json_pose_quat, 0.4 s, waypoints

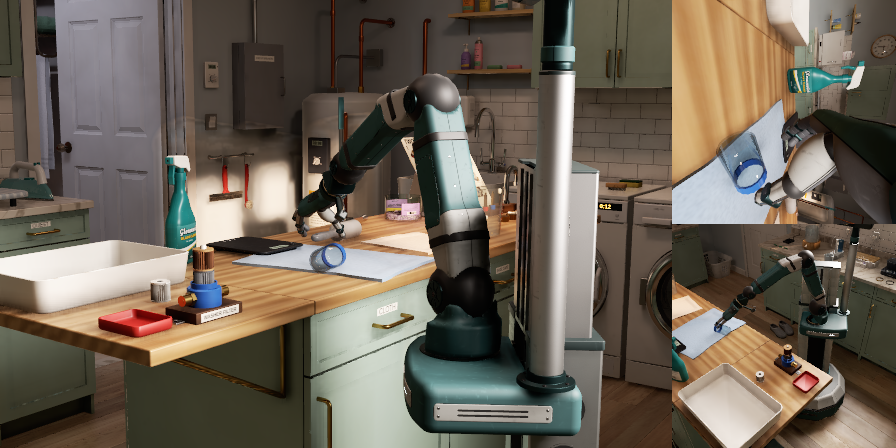R 340 -528 100, -22 -63 -75, 95 -32 0, 79, tips 16 0 125, 22 94 126, 4 93 125. Base. Camera 187 1521 425, 6 -99 -15, -100 -6 0
{"arm": {"position": [0.340, -0.528, 0.100], "rotation": [0.206, 0.760, 0.544, -0.289], "gripper": 0.079, "thumb": [0.016, 0.000, 0.125], "index": [0.022, 0.094, 0.126], "middle": [0.004, 0.093, 0.125]}, "base": [0.000, 0.000, 0.000]}

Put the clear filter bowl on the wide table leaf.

{"arm": {"position": [0.336, -0.523, 0.073], "rotation": [0.207, 0.760, 0.544, -0.289], "gripper": 0.069, "thumb": [0.016, 0.005, 0.125], "index": [0.021, 0.091, 0.126], "middle": [0.004, 0.091, 0.125]}, "base": [0.000, 0.000, -0.001]}
